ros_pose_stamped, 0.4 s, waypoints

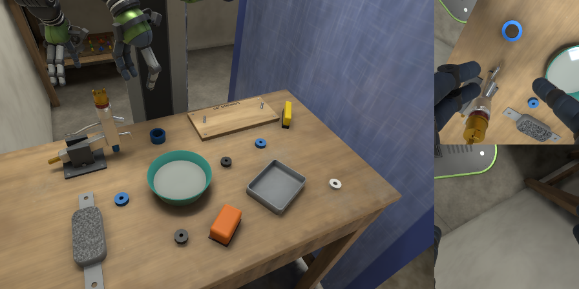R 155 -221 106, 18 0 -98, 98 0 18, 126, tips 0 -75 146, 12 74 147, -12 74 147. L 347 38 210, 0 0 -100, 63 78 0, 50, tips 0 34 145, 12 -33 147, -12 -33 146. Camera 923 180 563, -71 6 -70, 3 100 6
right_pose: {position: {x: 0.1551, y: -0.2206, z: 0.1064}, orientation: {x: 0.705, y: 0.704, z: 0.062, w: 0.064}}
right_gripper: {position: 0.1261}
right_thumb: {thumb_x: 0.0000, thumb_y: -0.0749, thumb_z: 0.1456}
right_index: {index_x: 0.0115, index_y: 0.0737, index_z: 0.1467}
right_middle: {middle_x: -0.0115, middle_y: 0.0737, middle_z: 0.1467}
left_pose: {position: {x: 0.3472, y: 0.0379, z: 0.2105}, orientation: {x: 0.331, y: 0.944, z: 0.000, w: 0.002}}
left_gripper: {position: 0.0500}
left_thumb: {thumb_x: 0.0000, thumb_y: 0.0341, thumb_z: 0.1451}
left_index: {index_x: 0.0115, index_y: -0.0331, index_z: 0.1466}
left_middle: {middle_x: -0.0115, middle_y: -0.0328, middle_z: 0.1465}

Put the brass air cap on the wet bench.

right_pose: {position: {x: 0.1556, y: -0.2212, z: 0.1062}, orientation: {x: 0.705, y: 0.704, z: 0.062, w: 0.063}}
right_index: {index_x: 0.0115, index_y: 0.0736, index_z: 0.1468}
right_middle: {middle_x: -0.0115, middle_y: 0.0736, middle_z: 0.1467}
left_pose: {position: {x: 0.3877, y: -0.0338, z: 0.2345}, orientation: {x: 0.363, y: 0.932, z: -0.001, w: 0.000}}
left_gripper: {position: 0.0355}
left_thumb: {thumb_x: 0.0000, thumb_y: 0.0279, thumb_z: 0.1446}
left_index: {index_x: 0.0115, index_y: -0.0264, index_z: 0.1461}
left_middle: {middle_x: -0.0115, middle_y: -0.0266, middle_z: 0.1460}
